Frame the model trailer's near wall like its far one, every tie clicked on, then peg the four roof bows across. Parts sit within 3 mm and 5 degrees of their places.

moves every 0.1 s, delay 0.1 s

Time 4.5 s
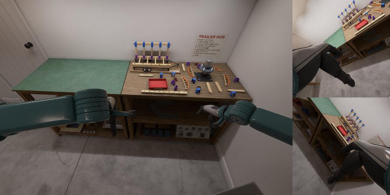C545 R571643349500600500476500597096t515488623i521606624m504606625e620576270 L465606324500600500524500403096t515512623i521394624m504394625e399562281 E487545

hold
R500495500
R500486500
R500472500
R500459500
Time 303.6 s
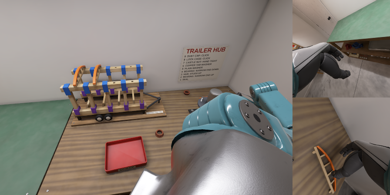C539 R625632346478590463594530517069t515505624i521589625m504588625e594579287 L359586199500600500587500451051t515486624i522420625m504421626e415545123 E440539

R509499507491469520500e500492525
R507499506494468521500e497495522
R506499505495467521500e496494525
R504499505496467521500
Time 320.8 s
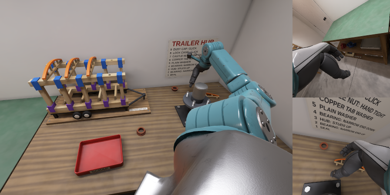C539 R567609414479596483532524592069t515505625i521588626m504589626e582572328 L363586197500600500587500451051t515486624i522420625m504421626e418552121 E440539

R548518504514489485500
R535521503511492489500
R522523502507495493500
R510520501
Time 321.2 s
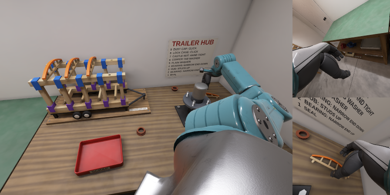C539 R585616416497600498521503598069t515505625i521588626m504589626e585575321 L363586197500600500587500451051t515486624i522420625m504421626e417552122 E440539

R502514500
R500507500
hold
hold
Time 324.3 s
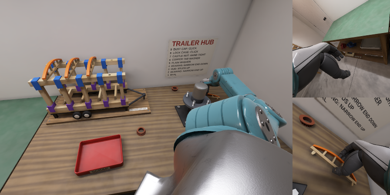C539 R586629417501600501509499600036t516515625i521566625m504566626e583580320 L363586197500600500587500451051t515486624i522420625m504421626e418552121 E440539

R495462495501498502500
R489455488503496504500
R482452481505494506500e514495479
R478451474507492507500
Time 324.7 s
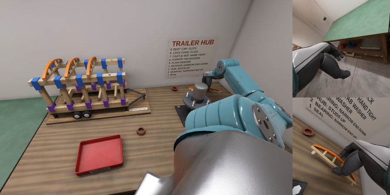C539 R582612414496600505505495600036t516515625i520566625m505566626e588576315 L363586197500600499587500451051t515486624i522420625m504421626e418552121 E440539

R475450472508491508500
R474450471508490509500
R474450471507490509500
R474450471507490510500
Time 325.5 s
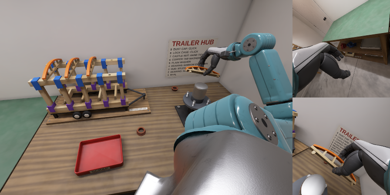C539 R559569391468592524482469593036t516515625i520566625m505566626e591580304 L363586197500600500587500451051t515486624i522420625m504421626e418552122 E440539

R459459479511486514500
R457460480512485514500
R457460481512485514500
R457462482512485514500
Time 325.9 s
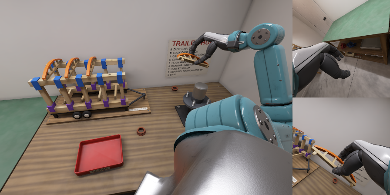C539 R540551382446579530472450582036t515515625i520566625m505566626e587584308 L363586197500600499587500451051t515486624i522420625m504421626e418552122 E440539

R456466484513485514500e488508515
R451476492514484515500
R446486499514483516500
R442495506515482516500
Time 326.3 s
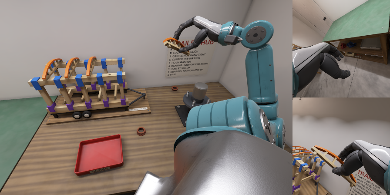C539 R520538377425559528468429563036t515515625i520566625m505566626e580589315 L363586197500600500587500451051t515486624i522420625m504421626e418552122 E440539

R440501509516482517500
R440504511516482517500
R441507514515483517500
R444514519514484516500
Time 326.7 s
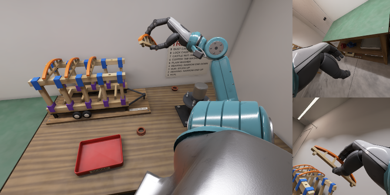C539 R497537379409537518473412540036t515515625i520566625m505566626e568596322 L363586197500600499587500451051t515486624i522420625m504421626e417552121 E440539

R447522523513485514500
R449528526513486512500t502524495i500487496m500489496
R451531527512487512500
R455532526511489511500
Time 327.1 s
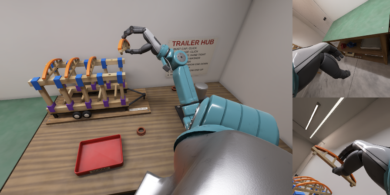C539 R473544388401514501486402517036t515515625i520566625m505566626e540603331 L363586197500600499587500451051t515486624i522420625m504421626e418552121 E440539

R460531524510490509500
R472528518507493506500
R483525512504496504500
R492520506
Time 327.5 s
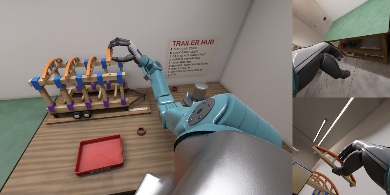C539 R457556396401500486500400502036t516515625i521566625m504566626e519595339 L363586197500600499587500451051t515486624i522420625m504421626e418552121 E440539

R498513502501500500500
R500507500
hold
hold
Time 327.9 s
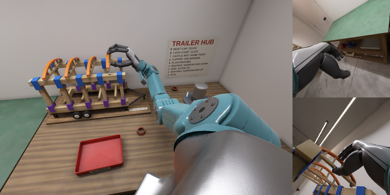C539 R455562398401498485502400500036t516515625i521566625m504566626e516593340 L363586197500600500587500451051t515486624i522420625m504421626e418552121 E440539

hold
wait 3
R501501500
R502502499503501501500
R503503498505502501500
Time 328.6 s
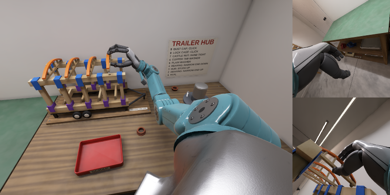C539 R455563398401499485501400499036t516515625i521566625m504566626e516593340 L363586197500600500587500451051t515486624i522420625m504421626e418552121 E440539

R502504498
R501505499
R500506500
R500506500
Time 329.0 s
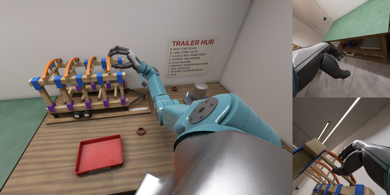C539 R456565397401499487502400495036t516515625i521566625m504566626e517594340 L363586197500600500587500451051t515486624i522420625m504421626e418552121 E440539

R500505500
R500505500
R500506500
R500506501m500488495
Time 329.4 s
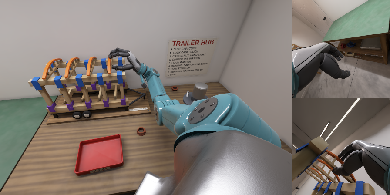C539 R456567397401498486502400495036t515516625i521566625m505566626e516594340 L363586197500600500587500451051t515486624i522420625m504421626e418552122 E440539

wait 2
Rt501523495i500488496m500489495
Rt500511499i500494499m500495498
R500501500t500499500i499500500m500500501
R500500500i500501500m500501500
Rt500498500i500501500m500501500
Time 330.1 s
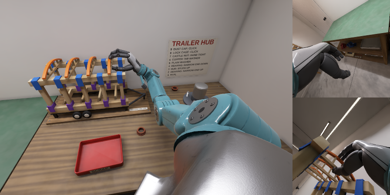C539 R456568397401498486502400495039t516514625i521569626m504568626e516594340 L363586197500600500587500451051t515486624i522420625m504421626e418552121 E440539

Rt500498500i500502500m500502499
R501500500t500497500i500503500m500503500
R509500501t500493499i500512499m500513499
R518500503t499491500i500515500m500516500
R522500503t499495500m500512499
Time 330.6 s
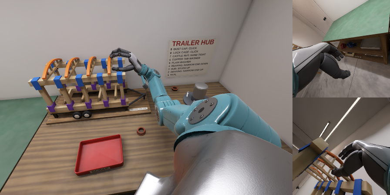C539 R459568398401499487502400495057t516508624i521579625m504580626e519594340 L363586197500600500587500451051t515486624i522420625m504421626e418552121 E440539

R521500503t499500500
R513500501t500503500
Rt500503500
hold
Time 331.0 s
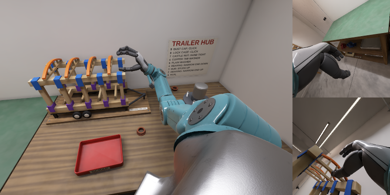C539 R465568398401499486502400495062t515508624i521585626m504585625e522594340 L363586197500600500587500451051t515486624i522420625m504421626e418552121 E440539

hold
hold
hold
R499500501
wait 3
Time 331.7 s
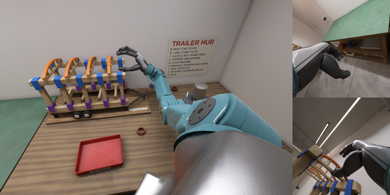C539 R465568398401499486502400495062t515508624i521585626m504585625e521594341 L363586197500600500587500451051t515486624i522420625m504421626e418552121 E440539

R505500500t500494500i501506500m500506500
R509498500t500489500i501511500m500512500
R511490497500501500500t500484500i500516500m500516500
R511480491t500484498i500513499m500516500e513509492
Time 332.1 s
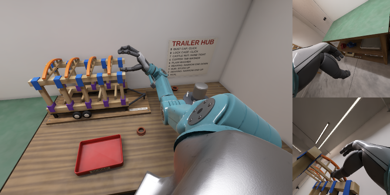C539 R468566398401499487502400495084t515498625i521597626m504596625e523595340 L363586197500600500587500451051t515486624i522420625m504421626e418552121 E440539

R512469482t500490498i500509498
R513461474500500500500
R516460468
R517463467
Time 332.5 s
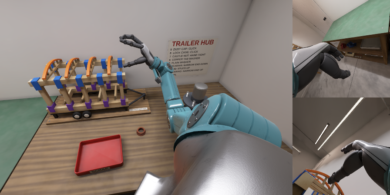C539 R473554390401499488501400495096t515488623i521603625m504606625e528600336 L363586197500600500587500451051t515486624i522420625m504421626e418552121 E440539

R514473474500499501500
R509483483
R504493492
R501498497
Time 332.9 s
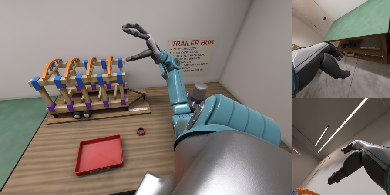C539 R478543380401499487502400495096t515488623i521604625m504606625e533604331 L363586197500600500587500451051t515486624i522420625m504421626e418552122 E440539

hold
hold
hold
hold
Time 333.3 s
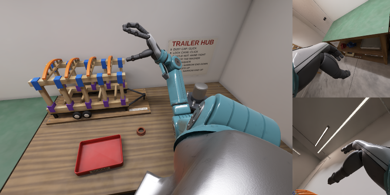C539 R478543380401499487502400495096t515488623i521604625m504606625e533604331 L363586197500600500587500451051t515486624i522420625m504421626e418552121 E440539

hold
hold
hold
hold
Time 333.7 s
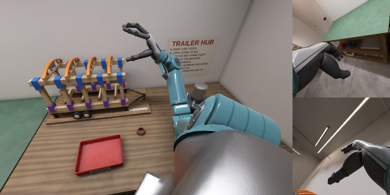C539 R478543380401499487502400495096t515488623i521604625m504606625e533604331 L363586197500600500587500451051t515486624i522420625m504421626e418552121 E440539

hold
hold
hold
hold
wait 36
done
